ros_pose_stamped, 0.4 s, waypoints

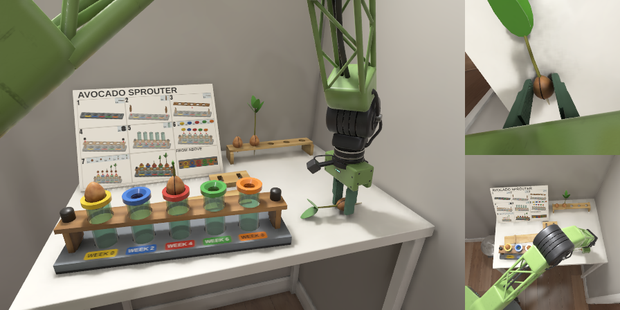R 883 -271 10, 5 -6 -100, 75 66 0, 34. Base. Camera 261 -266 402, 83 40 -40, 43 -90 -1
pose: {position: {x: 0.8828, y: -0.2715, z: 0.0098}, orientation: {x: 0.409, y: 0.912, z: -0.016, w: 0.034}}
gripper: {position: 0.0341}
base: {forward: 0.0000, left: 0.0000, turn_left: 0.000}

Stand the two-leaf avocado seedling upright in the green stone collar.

pose: {position: {x: 0.8747, y: -0.2617, z: 0.0735}, orientation: {x: 0.369, y: 0.929, z: 0.002, w: -0.010}}
gripper: {position: 0.0227}
base: {forward: 0.0001, left: -0.0001, turn_left: 0.000}
